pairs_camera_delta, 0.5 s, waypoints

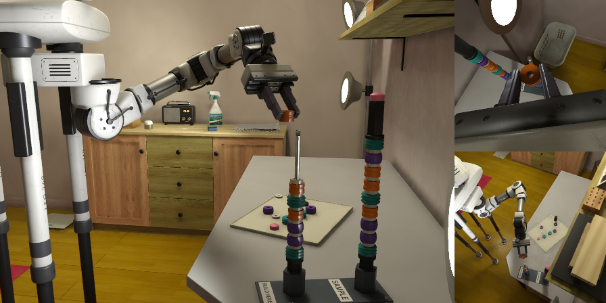R 122 -82 897, 32 80 -52, -91 9 -41, 31. Base. Camera 499, -1 -98 -21

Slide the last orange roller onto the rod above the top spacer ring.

position x=+19 y=+16 z=-35 grip=-31 | base forward=+0 left=+0 turn_left=+0.0
